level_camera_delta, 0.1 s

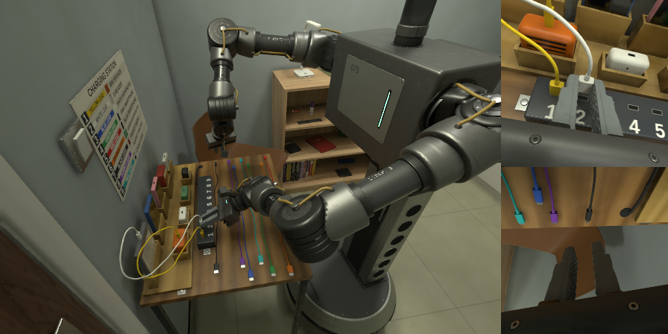R -156 605 858, -21 87 45, -91 0 -42, 18. L -178 655 528, -86 50 -13, -15 1 99, 15. Base. Camera 728, -3 63 77, 100 4 0

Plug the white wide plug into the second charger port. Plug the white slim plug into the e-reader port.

R500500500 L500504502500500500485 B500500500
